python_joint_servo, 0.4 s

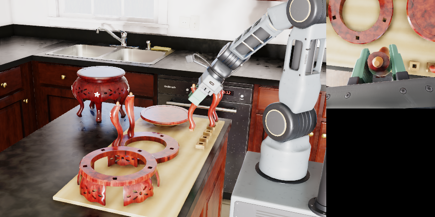R joints 39 -11 139 50 39 91, 376 -137 1095, 58 15 -80, 25 -97 0, 30. Torso joints 548. Base. Camera 56 1137 1519, 30 -89 -33, -94 -33 2
arm.servo_j([0.672, -0.187, 2.427, 0.871, 0.675, 1.580])
arm.gripper.move(0.030)
torso.move(0.548)
base.move(0.000, 0.000, 0.000)

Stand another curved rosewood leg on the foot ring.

arm.servo_j([0.323, -0.219, 2.480, 0.844, 0.458, 1.875])
arm.gripper.move(0.000)
